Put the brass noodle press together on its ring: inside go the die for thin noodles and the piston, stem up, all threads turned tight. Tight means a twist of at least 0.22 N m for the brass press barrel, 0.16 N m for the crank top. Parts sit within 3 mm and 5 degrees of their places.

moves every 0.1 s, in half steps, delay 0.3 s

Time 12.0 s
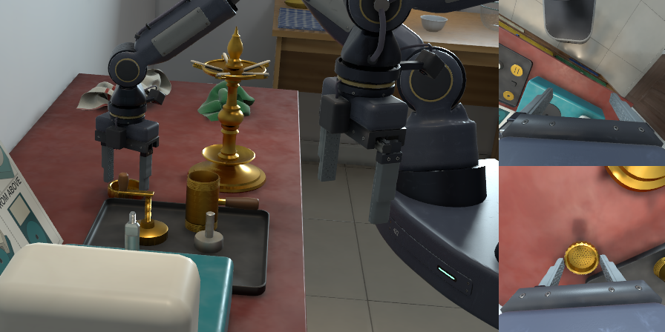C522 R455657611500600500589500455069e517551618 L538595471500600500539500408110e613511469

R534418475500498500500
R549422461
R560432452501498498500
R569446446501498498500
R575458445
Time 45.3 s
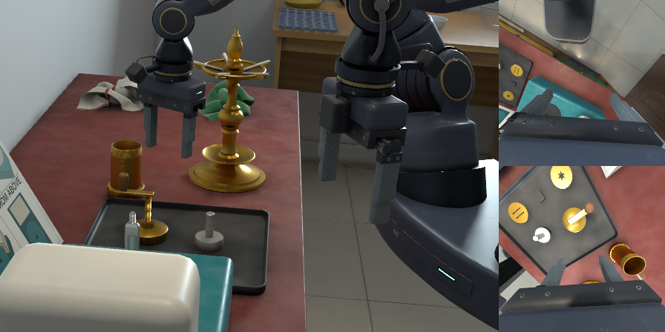C522 R478629584499600500410499544065e539520589 L538595471500600500539500408110e613512469

R550498445500434500500
R532500464500458500500
R517500482498478499500
hold
R502498501
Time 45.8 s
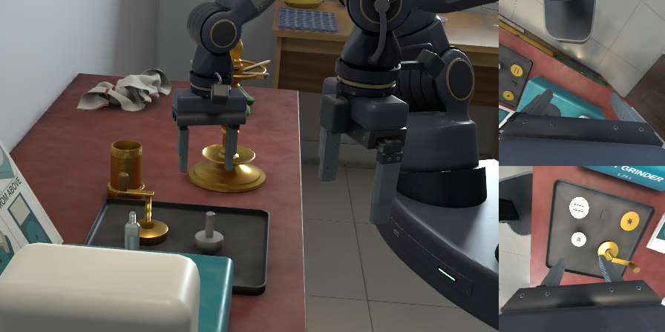C522 R494628565499600500405499468065e546516589 L538595470500600500539500408110e613512469

R502498501500502500500
hold
hold
hold
hold
hold
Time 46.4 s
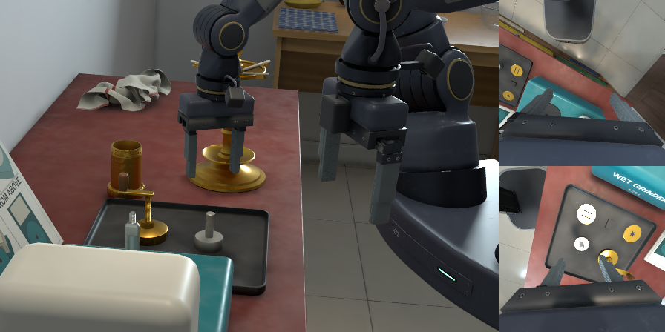C522 R496628563500600500408500460065e547516590 L538595470500600500539500408110e613512469

R502500501
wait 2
R502518501500500500465
R502538501
R501554498e464522482
R501562498e458526481
R502556501
R503546502
R502534501
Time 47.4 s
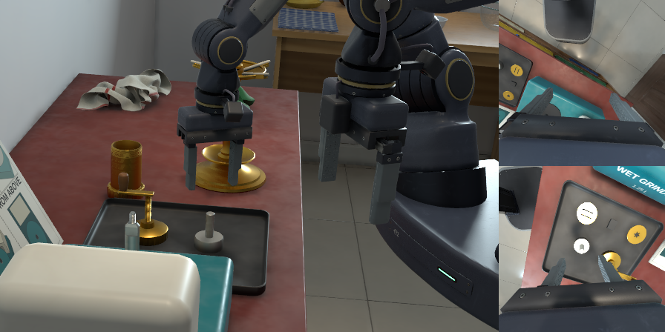C522 R496635562500600500408500460056e542518587 L538595470500600500539500408110e613512469

R502524501
R500512500
R503502499
hold
hold
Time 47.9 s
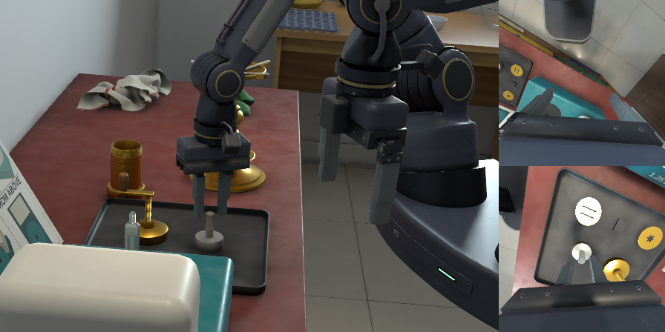C522 R496647563500600500408500460030e535523583 L538595470500600500539500408110e613512469

R502498501500500500470
hold
hold
hold
hold
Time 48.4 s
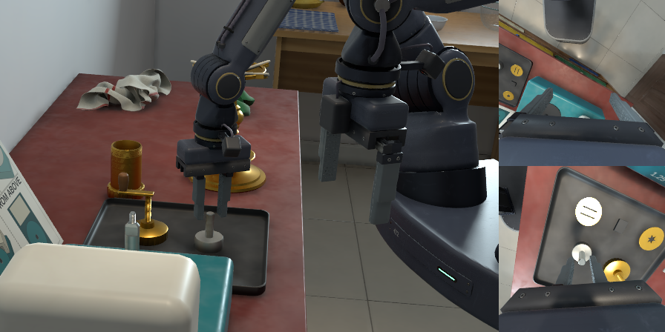C522 R496647563500600500408500460030e535523583 L538595470500600500539500408110e613512469

hold
R502496501
R500476500502498501500
R499448502502494501500
R490422510500478500500
R479410524500460500500
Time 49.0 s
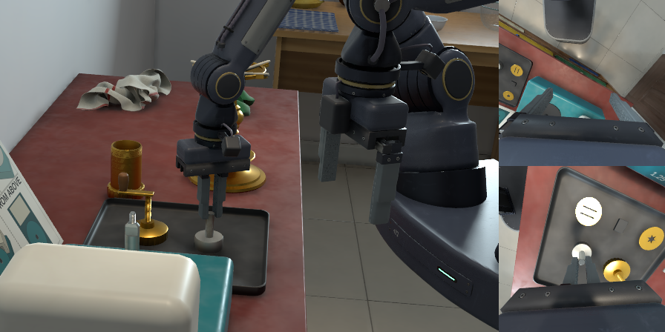C522 R496647563500600500408500460013e535523583 L538595470500600500539500408110e613512469

R462412537500434500500
R451422546500412500500
R444438554500400500500
R440450556500394500500
R440464556500392500500
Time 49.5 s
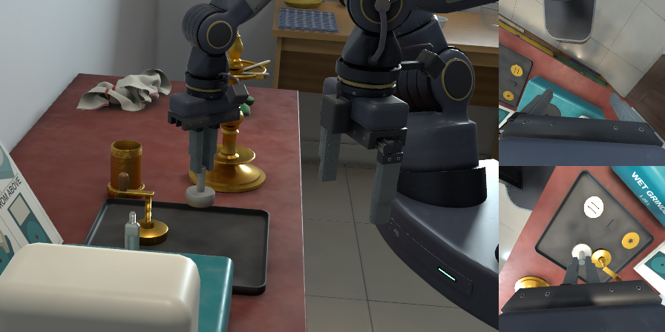C522 R490627568500600500429500429013e544517593 L538595471500600500539500408110e613512469

R440470556500390500500
R443478555502392501500
R443482555502392501500
R440488556500392500500
R440492556500390500500
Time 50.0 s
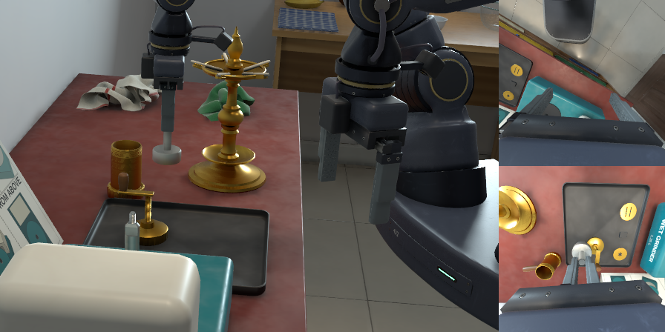C522 R474616582500600500516500401013e541520602 L538595471500600500539500408110e613512469

R443498555500394500500
R448502551502400501500
R458508539499422502500
R472510527499444502500
R488508514502470501500
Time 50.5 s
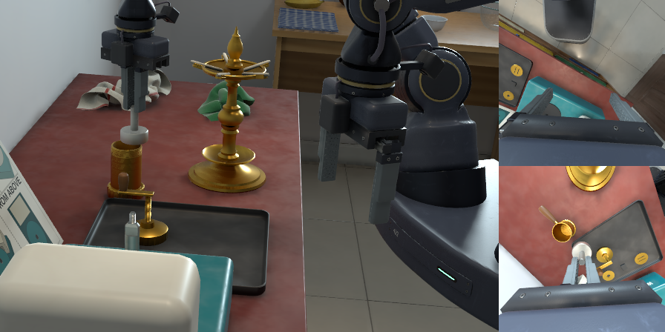C522 R459614597501600500590499456013e532528609 L538595471500600500539500408110e613512469

R498502503
hold
hold
hold
hold
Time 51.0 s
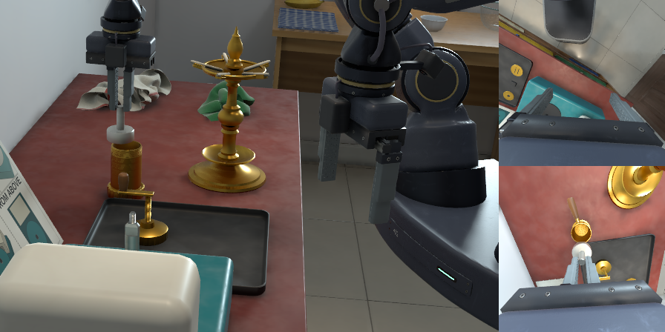C522 R453617602500600501599500489013e527534611 L538595471500600500539500408110e613512469

hold
hold
hold
R503496499
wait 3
R506498516
R508502535
R509512547497500501500
R509520543
R508524530500500500500
R505524513
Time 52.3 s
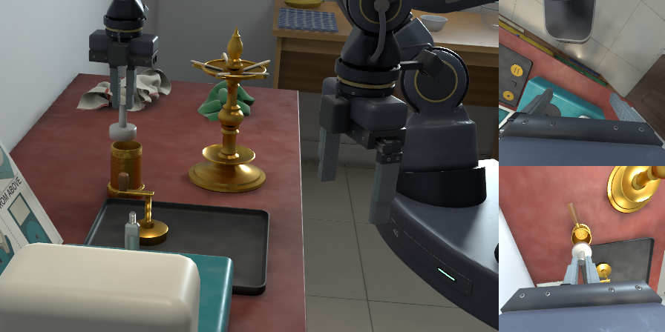C522 R454617607500600500599500489013e528533613 L538595471500600500539500408110e613512469

R503520502
R502516501
R502508501
hold
hold
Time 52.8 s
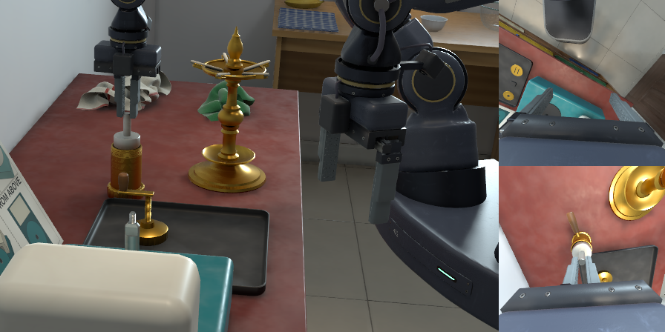C522 R455624612500600500599500489013e528535616 L538595471500600500539500408110e613512469

hold
R503516499
R503536499
R503554499
R503558499
R503556499
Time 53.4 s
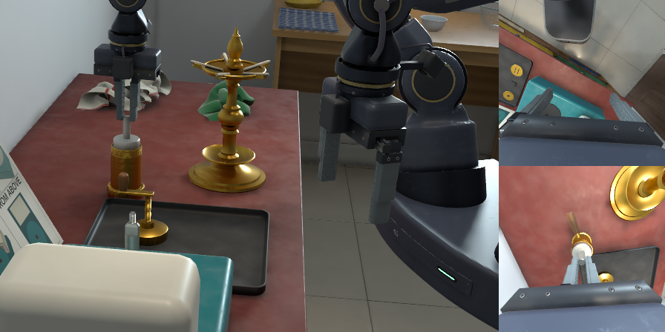C522 R455626612500600500599500489013e527536616 L538595471500600500539500408110e613512469

R503552499
R503540499
R503526499
R503510499
hold
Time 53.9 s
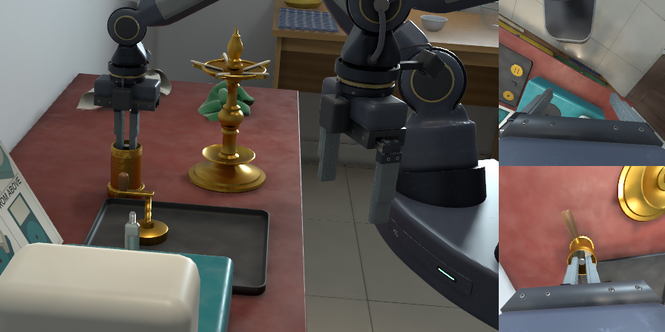C522 R455640612500600500599500489013e523542616 L538595471500600500539500408110e613512469

hold
hold
R503496499500500500510
R503496499500500500505
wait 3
R501498498
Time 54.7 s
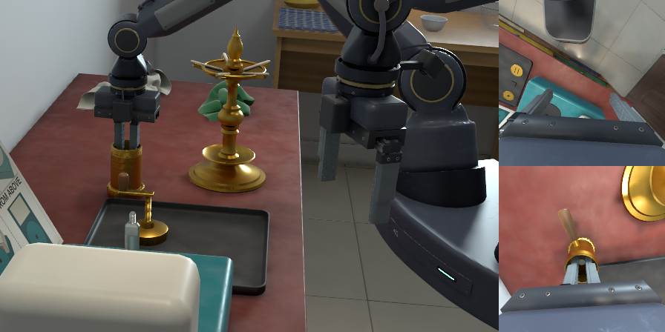C522 R455644612500600500599500489013e521543617 L538595471500600500539500408110e613512469

R501490498
R501474498
R503458499
R503448499
R503456499
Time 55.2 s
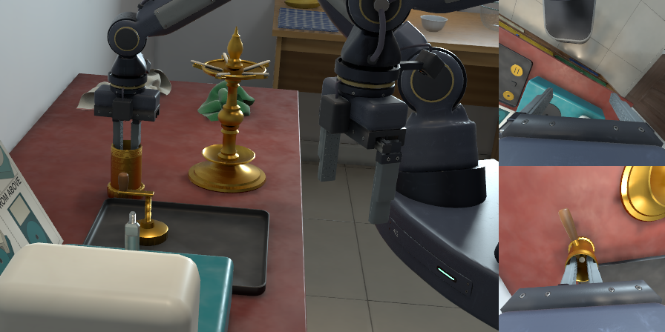C522 R455643612500600500599500489018e521543617 L538595471500600500539500408110e613512469

R503476499
hold
hold
R507484486500488500540
R512472469500472500540
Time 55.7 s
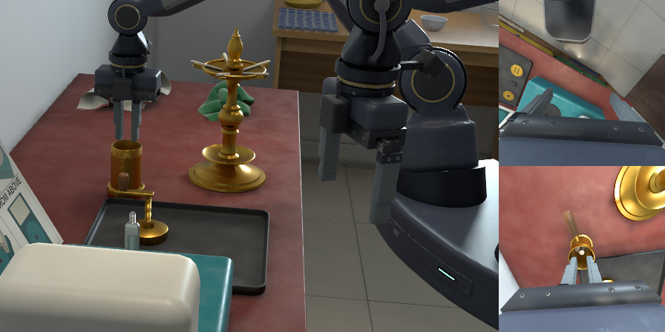C522 R455634612500600500599500489018e525539616 L538595471500600500539500408110e613512469

R520472443500450500540
R529480423500430500540
R532486411500420500540
R534490409500418500540
R534492409500416500536e501494491
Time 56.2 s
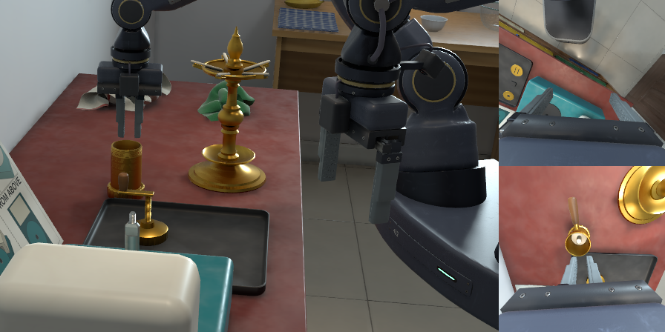C522 R458630604500600500599500515025e527536615 L538595471500600500539500408110e613512469

R534494409500416500500e498498492
R530496414500420500500
R531496417500426500500
R523496438500444500500
R517498458497462501500
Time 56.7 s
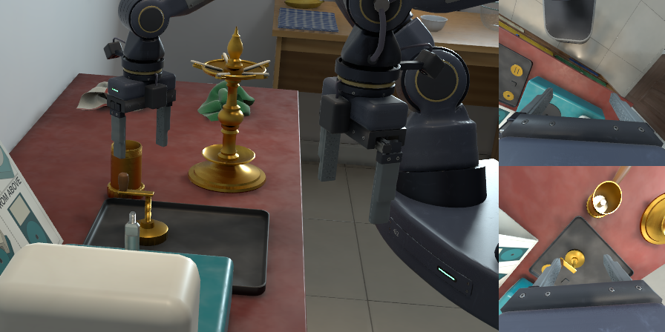C522 R466628580500600500562500579082e528533612 L538595471500600500539500408110e613511469

R509500480497480501500
hold
R503498499500500500500
hold
hold
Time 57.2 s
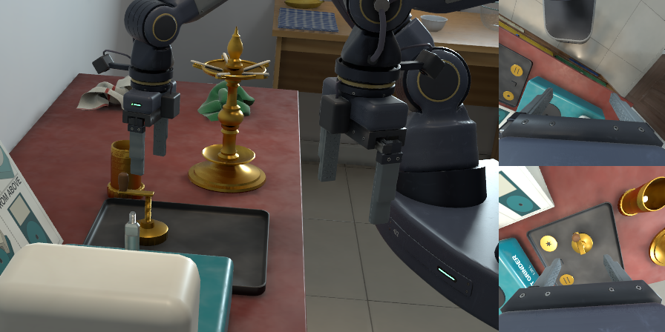C522 R470628568500600500528500596082e527534609 L538595471500600500539500408110e613511469

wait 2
R502520501
R502544501
R502568501
R502576501
R503582502
R502580501
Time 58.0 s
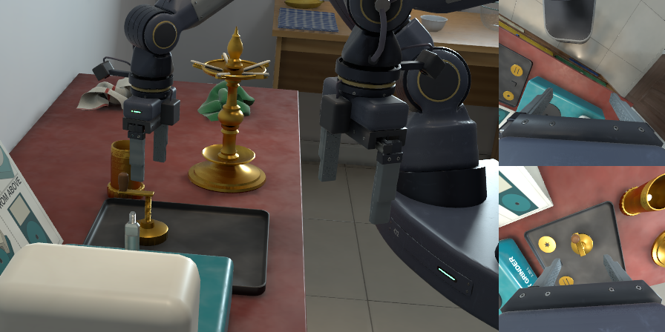C522 R470632568500600500528500596082e525535609 L538595471500600500539500408110e613511469

R503572499
R503564499
R503546499
R502530501502500501500
R500514500
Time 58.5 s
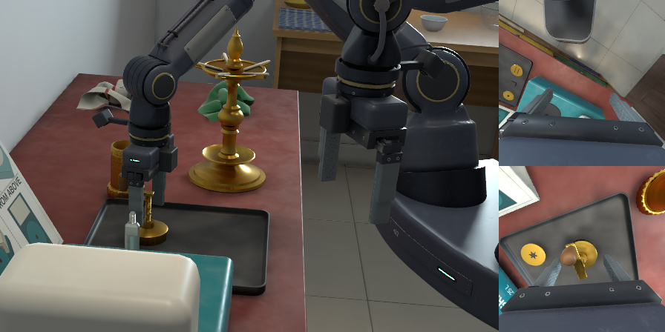C522 R470653568500600500528500596082e517545607 L538595471500600500539500408110e613511469

hold
hold
hold
R503498499
R503498499500500500460
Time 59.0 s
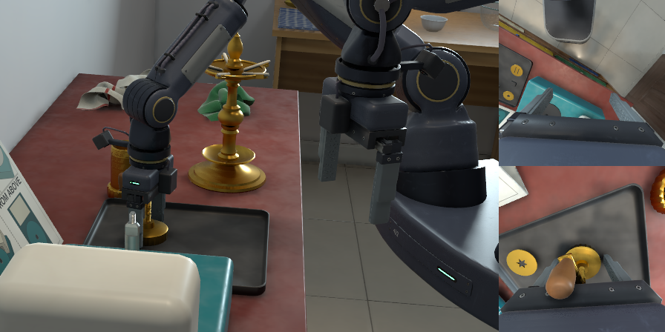C522 R470660568500600500528500596082e514549606 L538595471500600500539500408110e613511469

R503498499500500500460
R502498501500500500460
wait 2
R503498499500500500460
R501494498500500500490
R502474501500500500490
R501446503499498502490
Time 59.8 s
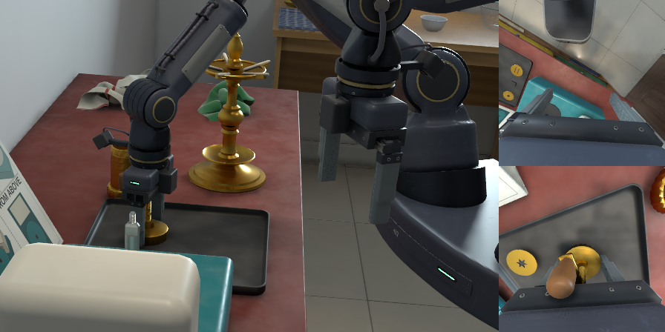C522 R470660568500600500528500596068e514549606 L538595471500600500539500408110e613511469

R501418513499496502500
R499402523500492500500
R494400544500488500500
R492412560500484500500
R491426576500478500500
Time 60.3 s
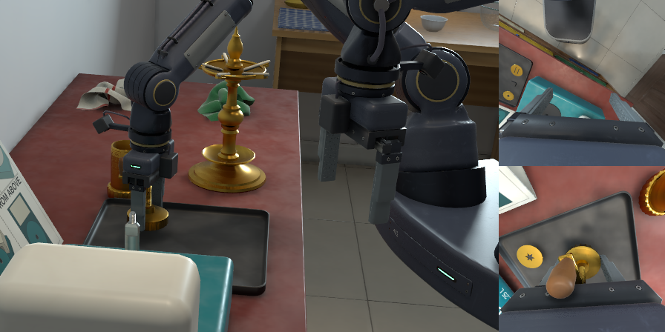C522 R470651569500600500527500596068e518544608 L538595471500600500539500408110e613511469

R490438588501474498500
R488454599500472500500
R487468603500472500500
R486480605500470500500
R489492594500472500500e510520546
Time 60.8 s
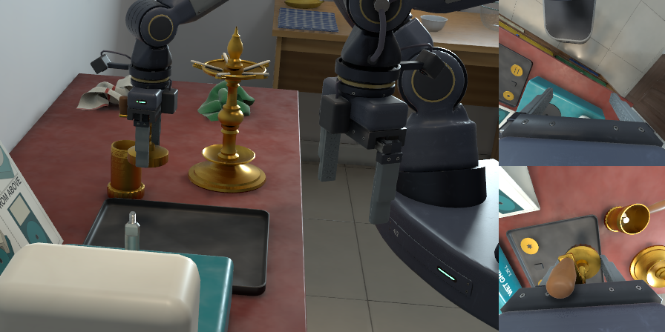C522 R467630586500600500511500599068e529535617 L538595471500600500539500408110e613511469

R492504575502478501500e504540561
R496512551502486501500e502550564
R499508523e499536540
hold
R501496498
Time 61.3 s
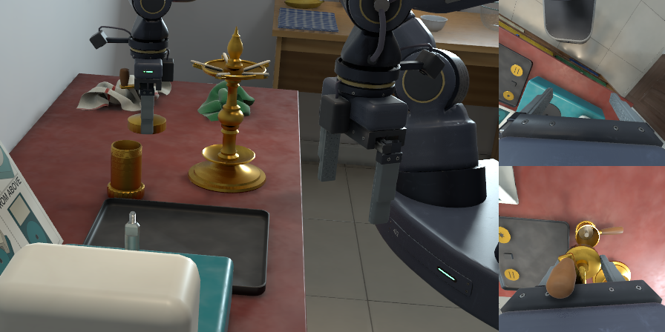C522 R464627611500600500487500599068e534538630 L538595471500600500539500408110e613512469

hold
hold
hold
hold
R486498495
R467504492
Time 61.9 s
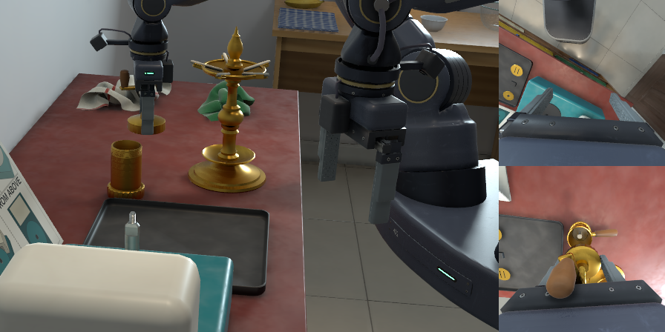C522 R464628614500600500484500599068e534542635 L538595471500600500539500408110e613511469

R458516491e460542494
R462528491
R477530494
R492524497
R501520498
